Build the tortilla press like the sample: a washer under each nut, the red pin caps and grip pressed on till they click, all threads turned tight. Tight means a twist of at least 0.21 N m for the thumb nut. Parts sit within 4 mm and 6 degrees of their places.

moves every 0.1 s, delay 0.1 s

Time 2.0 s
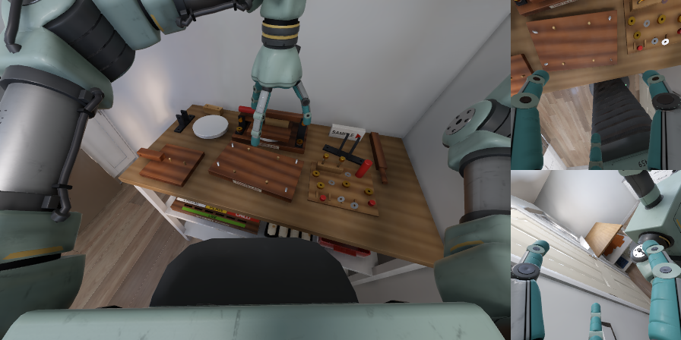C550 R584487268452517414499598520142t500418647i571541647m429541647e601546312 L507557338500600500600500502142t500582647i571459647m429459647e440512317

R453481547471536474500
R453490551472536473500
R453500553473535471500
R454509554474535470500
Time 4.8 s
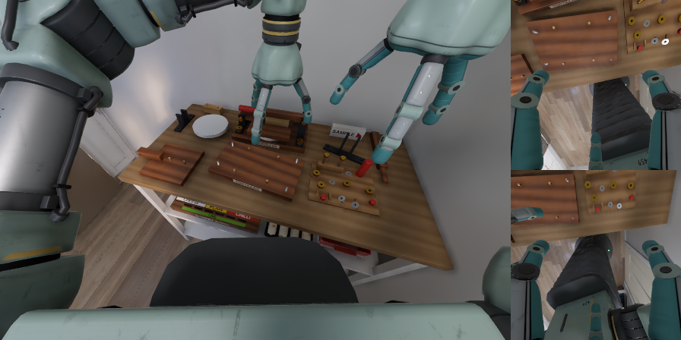C550 R544536307500600500558500418142t500418647i571541647m429541647e606507295 L507556338500600500600500502142t500582647i571459647m429459647e441511317

hold
hold
hold
hold
R505505506500499500500t500507500i494496500m506496500
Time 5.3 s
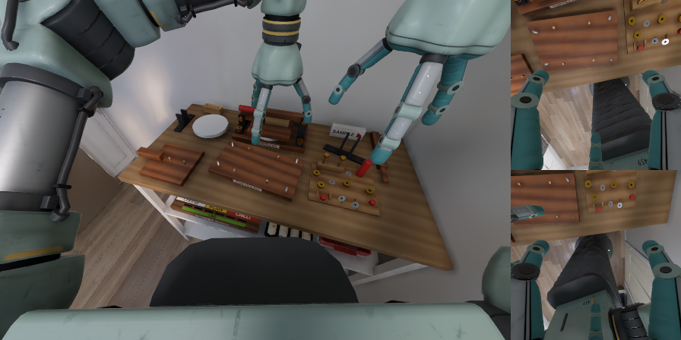C550 R543535306500600500558500418142t500418647i571541647m429541647e606506295 L507556338500600500600500502142t500582647i571459647m429459647e441511317

R510511513500498499500t500512500i490494500m510494500
R515517520500497499500t500511500i490494500m510494500
R517519522500497500500t500509499i491495499m509495499
R517520523500497500500t500506500i491495500m509495500
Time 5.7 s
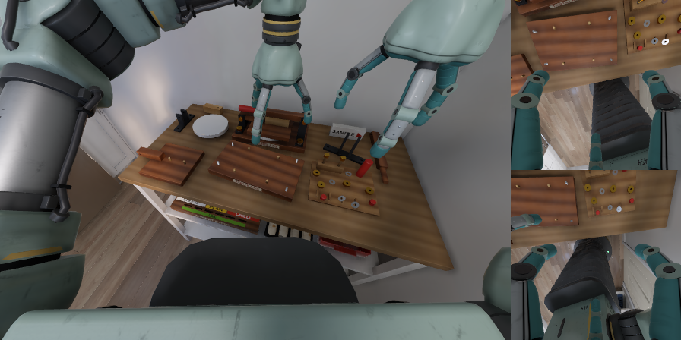C550 R547539311500600499559499420124t500430647i560535647m439535647e608508294 L507556338500600500600500502142t500582647i571459647m429459647e441511317

R517520523501497500500t500505500i490495500m510495500
R517519523501497500500t500506500i490494500m510494500
R517519523501497500500t500507500i490494500m510494500
R517519523500497500500t500508500i490494500m510494500
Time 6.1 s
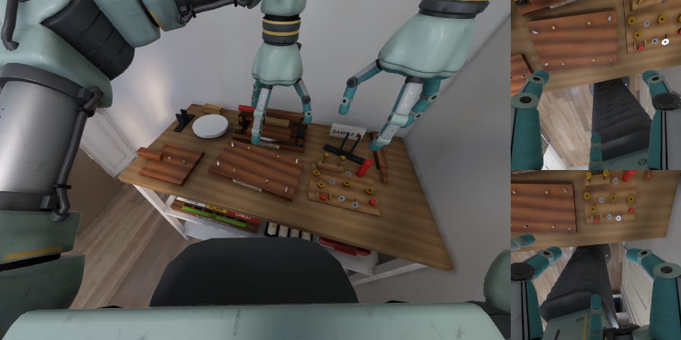C550 R552545318500600499562500422101t500437647i549528647m451528647e611513293 L507556338500600500600500502142t500582647i571459647m429459647e441511317

R517520523500496499500t500508500i490494500m510494500
R517520523t500508500i490494500m510494500
R517520523501497500500t500508500i490494500m510494500
R517520523501497500500t500509500i489494500m511494500
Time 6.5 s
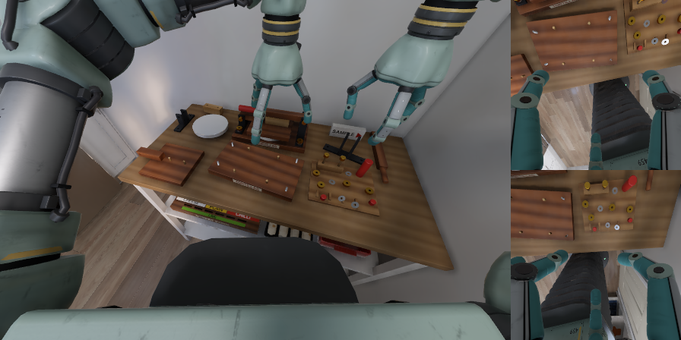C550 R558552326500600499565499424077t500447647i538522647m462522647e614516293 L507556338500600500600500502142t500582647i571459647m429459647e441511317

R517519523501497500500t500511500i489494500m511494500
R517519523500496500500t500512500i489494500m511494500
R517519523t500512500i489494500m511494500
R517520523500497500500t500512500i495497500m505497500
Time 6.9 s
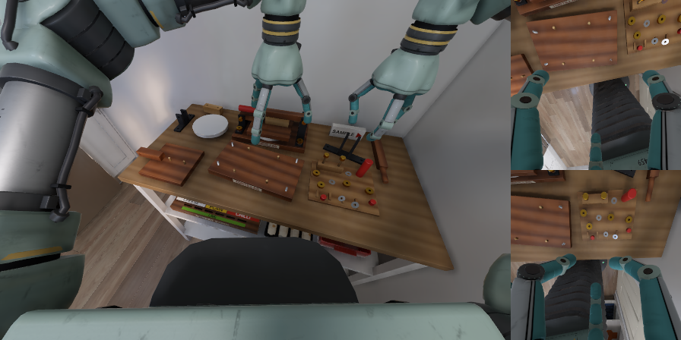C550 R563558333500600499567500426049t500460647i525515647m475515647e616520292 L507556338500600500600500502142t500582647i571459647m429459647e441511317

R517520523501497499500t500513500i495497500m505497500
R517520523501497499500t500512500
R517519523501497499500t500508497i486492494m514492494
R518519523500497500500t500503500i499499500m501499500
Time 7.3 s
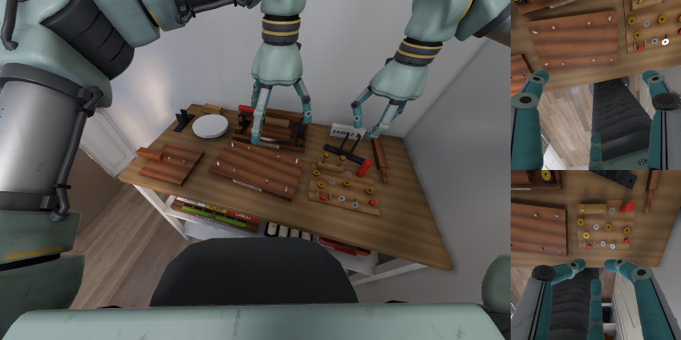C550 R569565341500600499570500428030t500475647i519511647m481511647e617523293 L507556338500600500600500502142t500582647i571459647m429459647e441511317

R517519523500496500500t500502500
R517519523
R517520523501497500500i503502501m497502501
R517519523501497500500
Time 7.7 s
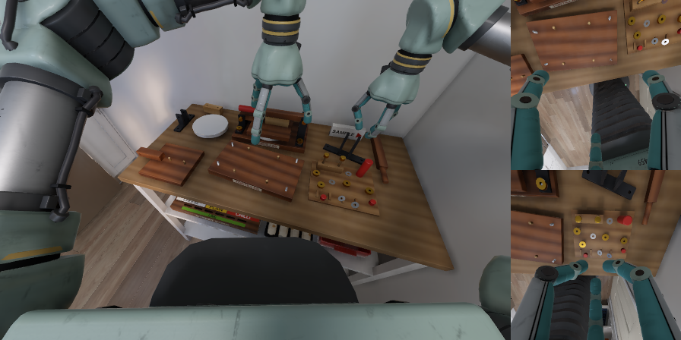C550 R575571349500600499572499431026t500478646i518510647m482510647e617526294 L507556338500600500600500502142t500582647i571459647m429459647e441511317

R517519523501496500500
R517519523
R517519523500497499500
R517520523500497499500
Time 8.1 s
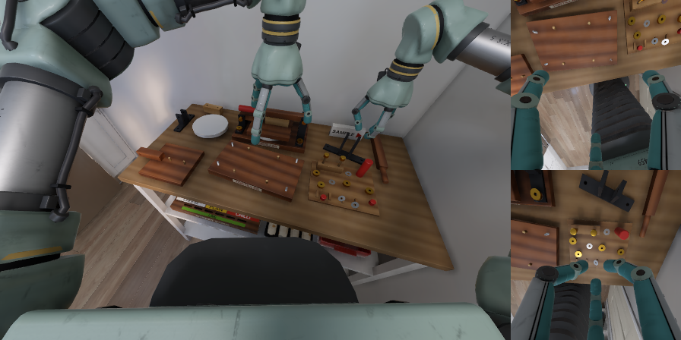C550 R580578356500600499575500433027t500478646i519511647m481511647e616529296 L507556338500600500600500502142t500582647i571459647m429459647e441511317

R518519523501497499500
R517520523501496500500
R517519523
R517519523500497500500
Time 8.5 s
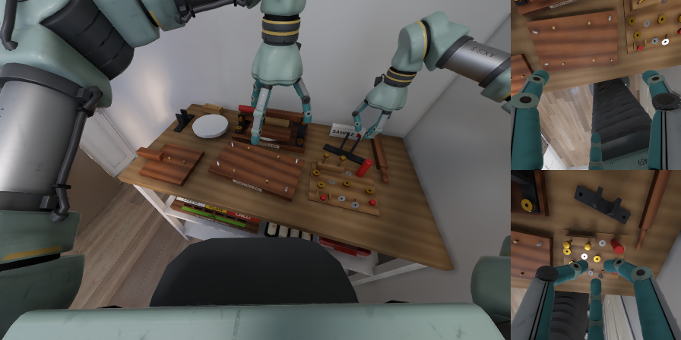C551 R586584364500600499577500436027t500478646i519511647m481511647e614532299 L507556338500600500600500502142t500582647i571459647m429459647e441511317

R517519523500497500500
R517519523501497499500
R517519523501496499500
R518519523
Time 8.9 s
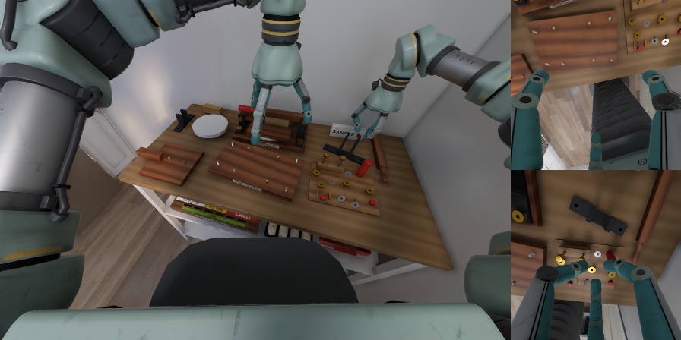C551 R592591372500600499579500439027t500478646i519511647m481511647e611535303 L507556338500600500600500502142t500582647i571459647m429459647e441511317

R517519523500497500500
R517519523500497500500
R516520522501497500500
R514520518501497500500
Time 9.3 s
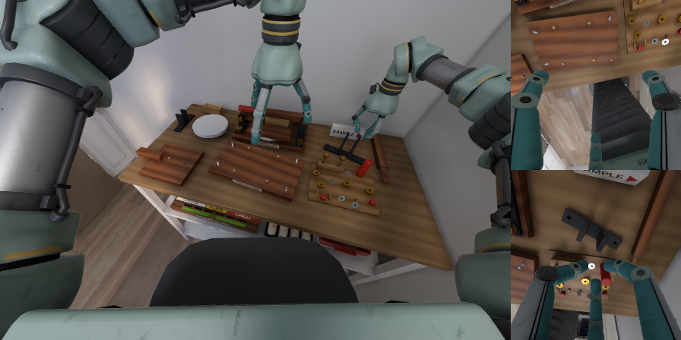C551 R597597379500600499581500442027t500478646i519511647m481511647e605539308 L507556338500600500600500502142t500582647i571459647m429459647e440511317

R511521513
R506515507
hold
hold
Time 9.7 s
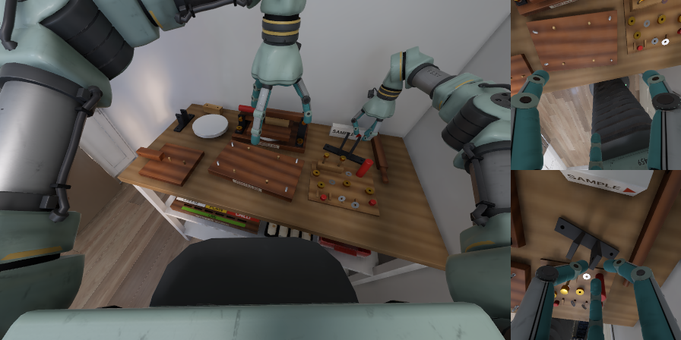C551 R601604384500600499582500443027t500478646i519511647m481511647e599543313 L507556338500600500600500502142t500582647i571459647m429459647e441511317

hold
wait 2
R499503497500500499500
R499508497
R499513497
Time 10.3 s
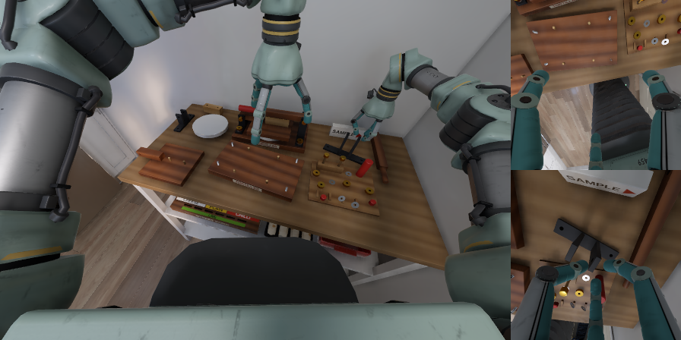C551 R601604384500600500582500443027t500478646i519511647m481511647e599544313 L507556338500600500600500502142t500582647i571459647m429459647e441511317

R499516497
R499517497
R499516497
R499511497
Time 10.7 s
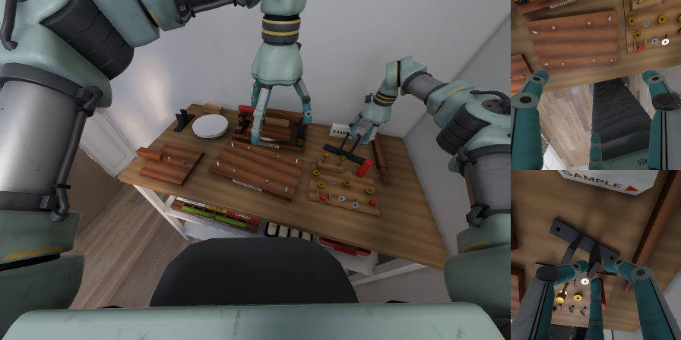C551 R601609384500600500582499443027t500478646i519511647m481511647e599546313 L507556338500600500600500502142t500582647i571459647m429459647e441511317

R499505498
hold
hold
hold
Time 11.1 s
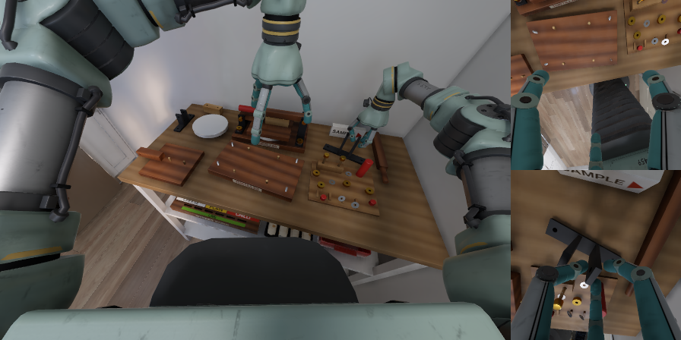C551 R601612384500600500582499443027t500478646i519511647m481511647e599548313 L507556338500600500600500502142t500582647i571459647m429459647e441511317

Rt500504501i496498500m504498500
Rt500510501i495497500m505497500
Rt500505500
Rt500506499i495497499m505497499
Rt500505498i495497498m505497498
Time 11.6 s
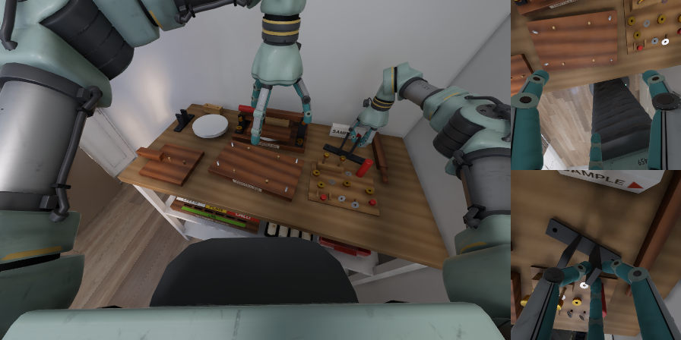C551 R601612384500600500582500443017t500484648i515509647m485509647e599548313 L507556338500600500600500502142t500582647i571459647m429459647e441511317

Rt500518491i480489487m520489487
Rt500529481i468481473m532481473
Rt500533476i468479469m532479469
Rt500530478i475480476m525480476
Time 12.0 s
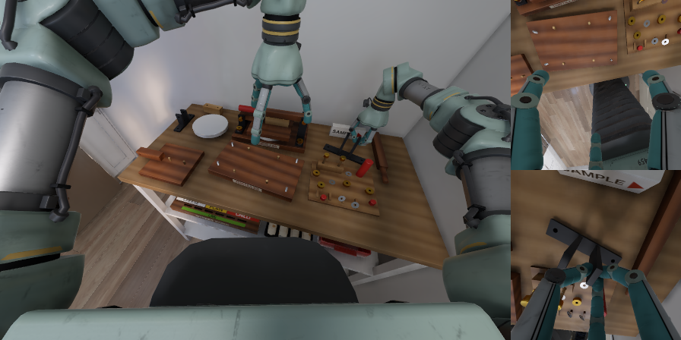C551 R601613384500600500582500443004t500488646i506507643m494507643e599548313 L507556338500600500600500502142t500582647i571459647m429459647e441511317

R498498497t500529480i476479476m525479476
Ri475478475m525478475
Rt500529479
hold
Ri476478475m524478475
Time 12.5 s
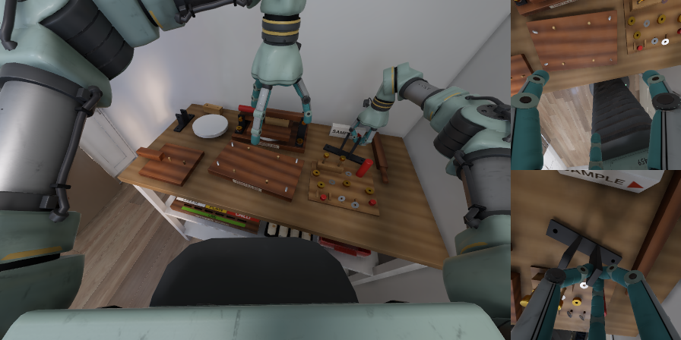C551 R601613384500600500582500443003t500489645i505507643m495507643e600548313 L507556338500600500600500502142t500582647i571459647m429459647e440511317

Rt500529480i477478476m523478476
R498497498 L496499498
R498491498i478478477m522478477 L482499495500497500500
R498482497 L465499491500494500500
R493466495501502499500 L445498486500491500500
R487451492501505499500t500529480i474482475m526481475 L430498482500488500500
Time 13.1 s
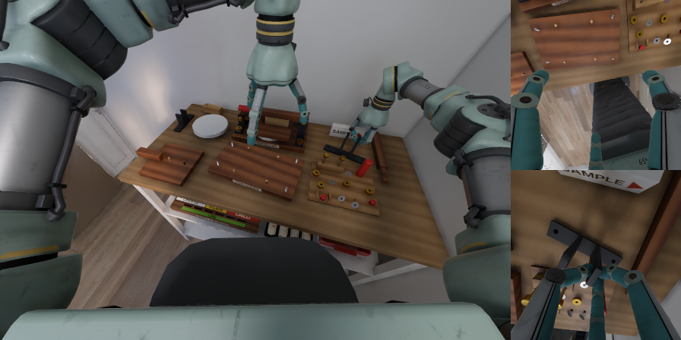C551 R601611384500600500582499443003t500489645i505507643m495507643e599548313 L503556337500600500600500504142t500582647i571459647m429459647e436511317

R480437488501509500500 L421498480500487500500
R474431484500513500500t500528481i475482476m525482476 L418499479500486500500
R465439479500519501500 L418499480500486500500e426510476
R455453474500524500500i476482477m524482477e507481492 L418499480500486500500e428511470
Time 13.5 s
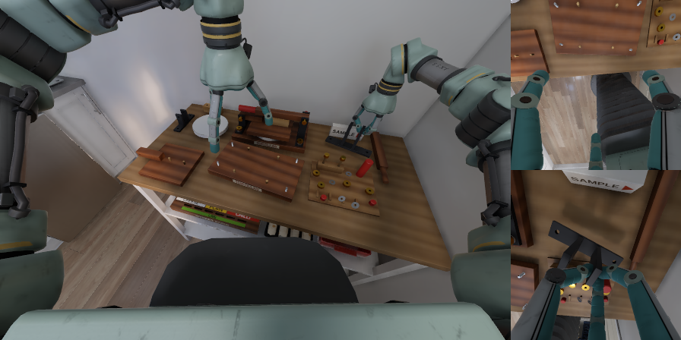C551 R597595382501600500578499437003t500489645i505507643m495507643e602538310 L481556332500600500599500517142t500582647i571459647m429459647e415512313

R444472468500530501500e509494492 L418499480499486500500e430511465
R436486465500534500500e507503495 L418500480499486500500e433510459
R432495462500537500500e503507499 L420500480499487501500e437510455
R430499461500539500500 L424500481500487501500
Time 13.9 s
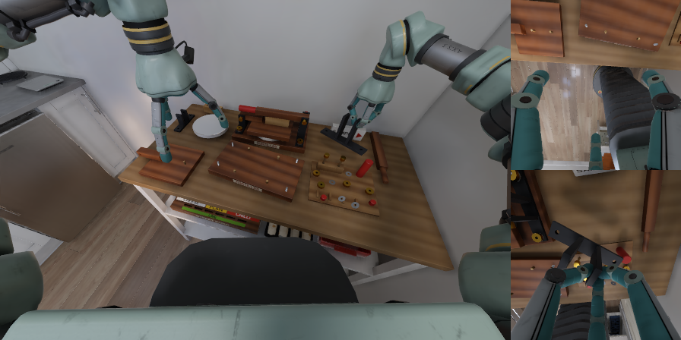C551 R582585374501600500557500418003t500489645i505507643m495507643e606534307 L456556326501600500595499532142t500582647i571459647m429459647e392515302

R429501461501539501500 L435499483500489501500
R429503461501539501500 L449499486500491500500
R431508462501539501500 L468499491
R432514462500538501500 L483499495
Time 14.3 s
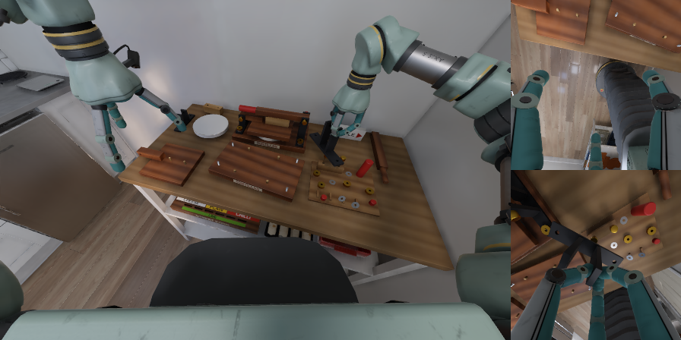C550 R560585362501600501520500402003t500489645i505507643m495507643e605537308 L435556322500600500590500543142t500582647i571459647m429459647e376518289

R433519462500538501500
R436522464500536501500
R448525470500530501500
R463526478500522501500
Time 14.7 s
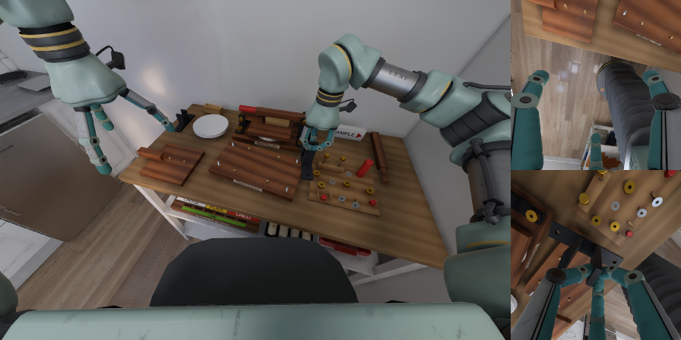C550 R539591351501600500480501402003t500489645i505507643m495507643e598544314 L430556321501600500589500545142t500582647i571459647m429459647e373519285

R479519486t500527482
hold
hold
hold
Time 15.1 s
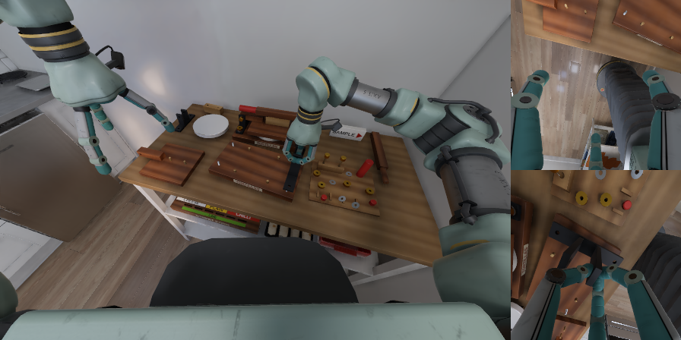C550 R530598345500600500462500407003t500489645i505507643m495507643e594551317 L430556321500600500589500545142t500582647i571459647m429459647e374519285

hold
R500498499
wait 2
R502498499 L501498498
R503498500m524482478
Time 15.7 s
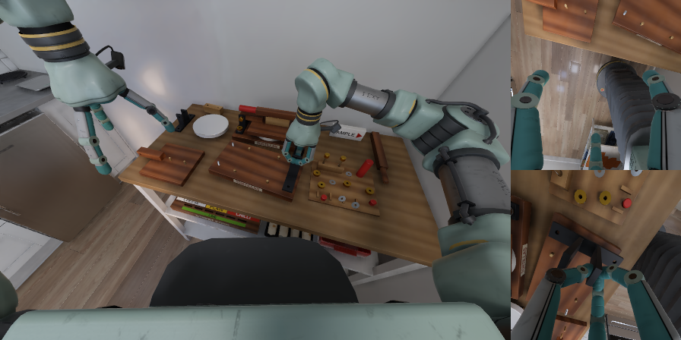C550 R529599345500600500462500408003t500489645i505507643m495507643e593552317 L430556321500600500589500545142t500582647i571459647m429459647e373519285

hold
L501498498
L501498498
R501498499
Ri476482478
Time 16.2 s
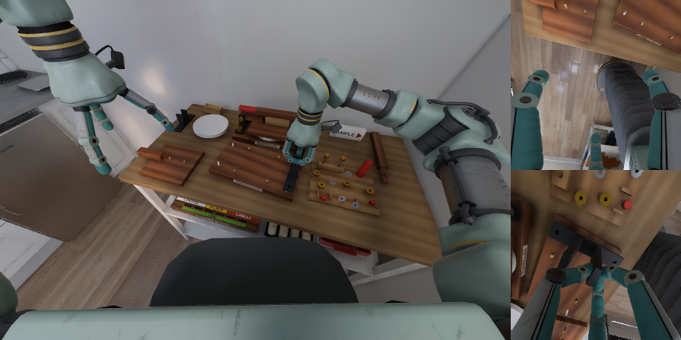C550 R530599346500600500462500408003t500489645i505507643m495507643e594552317 L431556320500600500589500545142t500582647i571459647m429459647e373518285

hold
R500498499501501499500
R500499499502502499500
R499499499503502499500
R499501500504502499500
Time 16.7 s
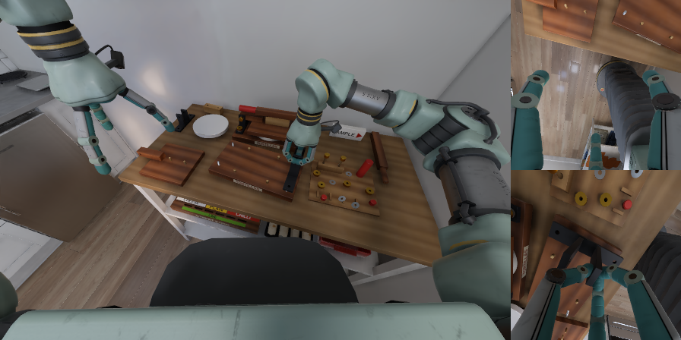C550 R530599346501600501461501408003t500489645i505507643m495507643e593552317 L431556320500600500589500545142t500582647i571459647m429459647e373518285

R499502500504502499500
R500504500
R500505499
R500506499
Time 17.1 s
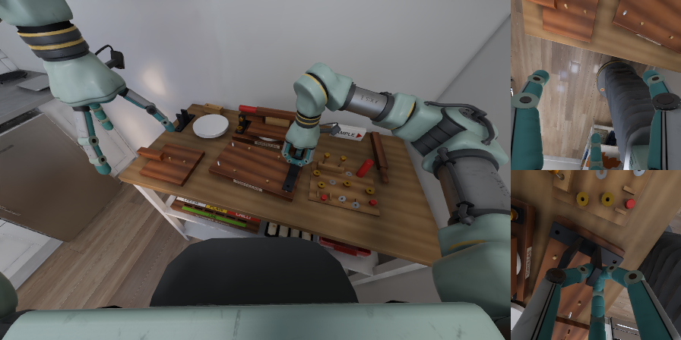C550 R530600346501600504459504409003t500489645i505507643m495507643e593552317 L431556320500600500589500545142t500582647i571459647m429459647e373518285

R501506499
R501506498
R501505498
R500505498
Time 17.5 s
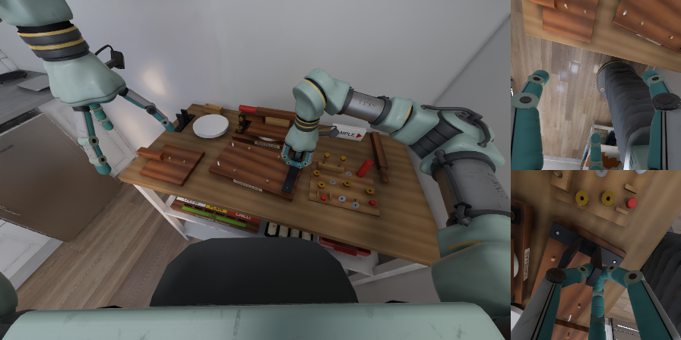C550 R530603346502600504459504409003t500489645i505507643m495507643e593554317 L431556320500600500589500545142t500582647i571459647m429459647e373518285

R500505499
R500506499
R501505499
R501503499
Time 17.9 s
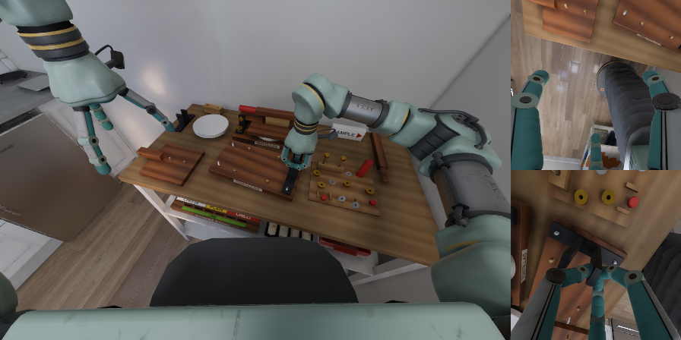C550 R530605346502600504459505409003t500489645i505507643m495507643e593556317 L431556320500600500589500545142t500582647i571459647m429459647e373518285

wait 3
R501502498t500520489i482487486m518487486
Rt500506497i494496496m506496496
Rt500499500i501500500m499500500
Rt500498500i502501500m498501500
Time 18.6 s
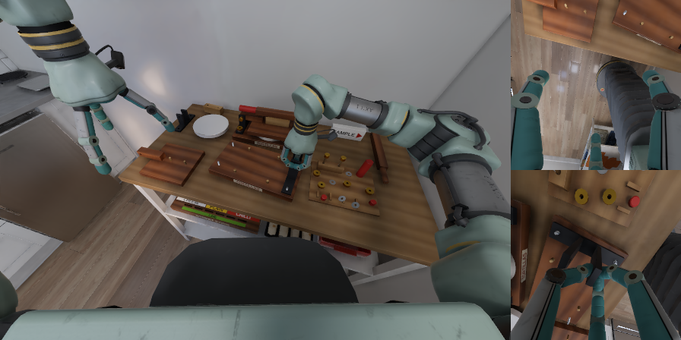C550 R530605347501600505459505409004t500488646i505507643m495507643e594556317 L431556320500600500589500545142t500582647i571459647m429459647e374518286

Rt500497500i502501500m497501500
Rt500496500i503502500m496502500
Rt500493500i508502502m491503502
R501499499t500492501i510502503m489502503
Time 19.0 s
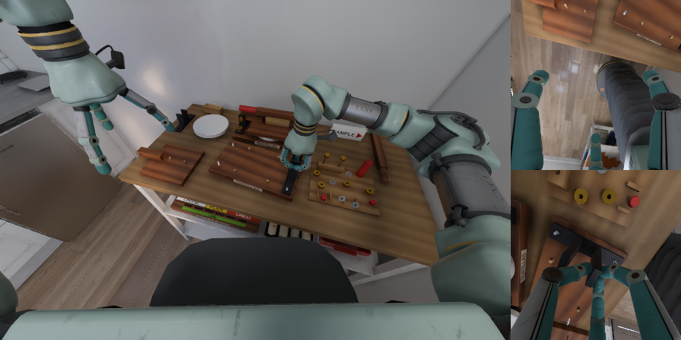C550 R530606346502600505459505409011t500484646i508509643m492509643e593556317 L431556320500600500589500545142t500582647i571459647m429459647e374518286

Rt500495501m492501503
Rt500499500
Ri503501501
Rm499500500
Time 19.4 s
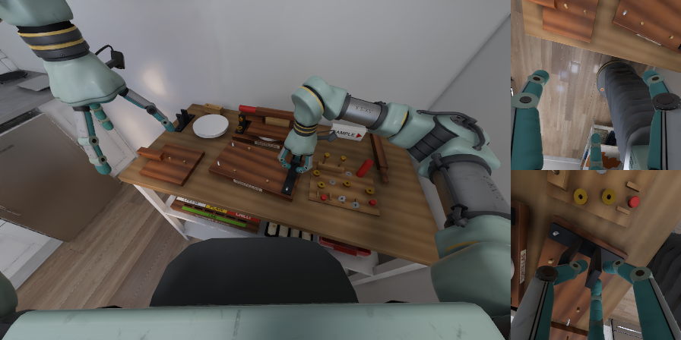C550 R530606346502600505459505409027t500478646i518511646m482511647e593556317 L431556320500600500589500545142t500582647i571459647m429459647e374518286

R501494499 L492504499500496500500t500492500i493504500m507504500
R501487499 L475512500500489500500t500488500i489506500m511506500
R500478499 L454523502500480501500t500489500i490506500m510506500
R500473498e497488502 L436532502500473501500t500491500i491505500m509505500
R499470498e495485503 L425538503500468501500t500494500i490506500m510506500
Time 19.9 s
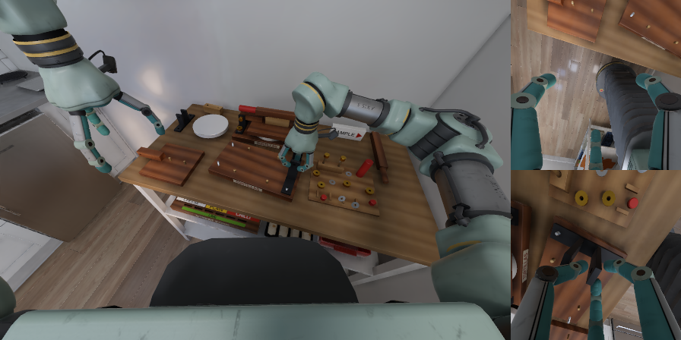C550 R530603346502600504459505409027t500478646i519511647m481511646e593554317 L425559321500600500585500553126t500571647i561465647m439465647e370521282

R499471498 L419541503500466500500t500495500i490506500m510506500
R500476499 L418543503500465500500t500495500i491505500m509505500
R501484499 L418543503500464501500t500493500i490506500m510506500
L424539503500467501500t500492500i490506500m510506500
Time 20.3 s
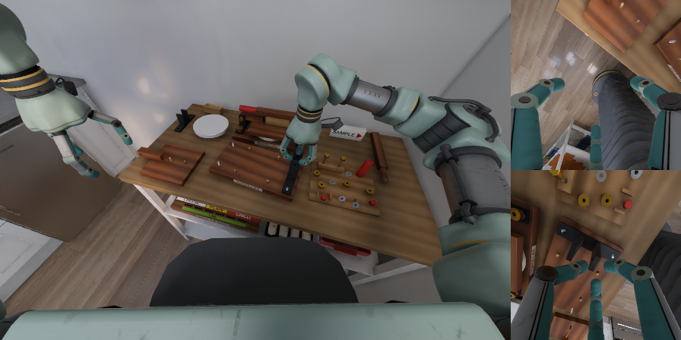C550 R530595346502600505459505409027t500478646i519511647m481511646e593550318 L401571323501600499561500579104t500564647i550471647m450471647e360532269

L434534502500471501500t500492500i490506500m510506500
L451524501500479501500t500492500i490506500m510506500
L471514500t500492500i490506500m510506500
Lt500491500i489506500m511506500
